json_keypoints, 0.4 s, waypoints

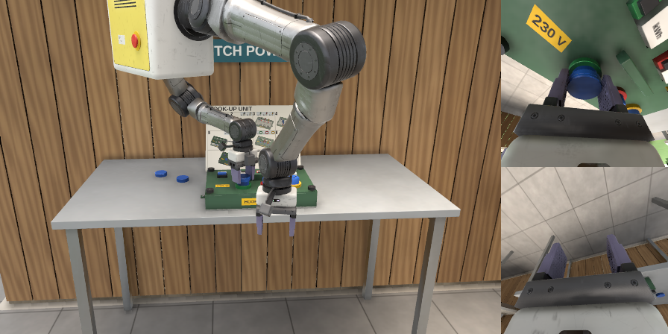R 93 -410 133, 0 0 -100, -73 68 0, 67. L 287 6 99, 0 0 -100, 100 4 0, 49. Base. Camera -502 -1114 614, 56 76 -33, 81 -59 0
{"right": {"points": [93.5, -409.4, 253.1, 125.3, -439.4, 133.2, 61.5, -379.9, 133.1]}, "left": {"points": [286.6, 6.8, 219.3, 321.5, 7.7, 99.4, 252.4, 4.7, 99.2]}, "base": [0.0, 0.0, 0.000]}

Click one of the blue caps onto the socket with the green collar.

{"right": {"points": [93.6, -409.6, 252.8, 125.5, -439.6, 132.8, 61.6, -380.1, 132.7]}, "left": {"points": [287.3, 6.6, 217.4, 329.8, 8.1, 97.5, 245.7, 4.5, 97.2]}, "base": [0.1, 0.2, 0.000]}
